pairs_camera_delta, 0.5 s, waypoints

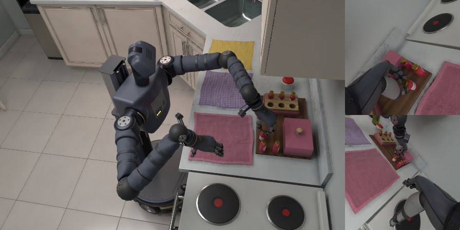R 144 159 1300, 11 63 77, 98 -20 3, 96, tips 15 -12 123, 21 106 124, 4 106 125, -13 107 122, -28 104 102. L 437 76 1442, 11 63 77, -81 -39 44, 11, tips 14 -31 124, 24 -60 125, 6 -54 124, -10 -40 59, -21 -40 54. Base. Camera 2196, -11 -63 -77

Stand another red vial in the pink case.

R: position x=+0 y=+0 z=+0 | L: position x=-4 y=-22 z=-27 rotation rx=+0.0 ry=-0.4 rz=-0.4 grip=-11 thumb thumb_x=+2 thumb_y=-12 thumb_z=-3 index index_x=-2 index_y=+9 index_z=-3 middle middle_x=+0 middle_y=+4 middle_z=-2 ring ring_x=+0 ring_y=-1 ring_z=-2 little little_x=+0 little_y=-2 little_z=-3
